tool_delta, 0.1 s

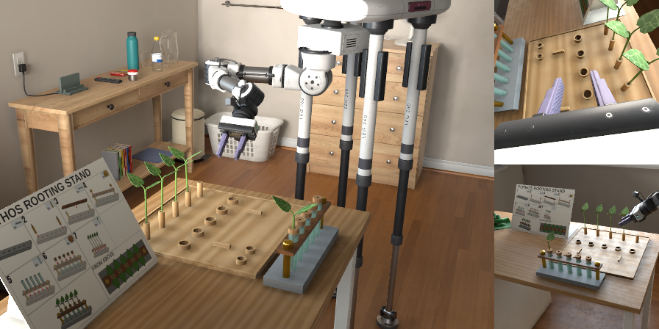R -44 585 1638, -29 62 -73, -93 -1 37, 44. Base. Camera 775, 1 35 94, 100 -2 0

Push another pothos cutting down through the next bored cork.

R483563481499500501500 B500500500
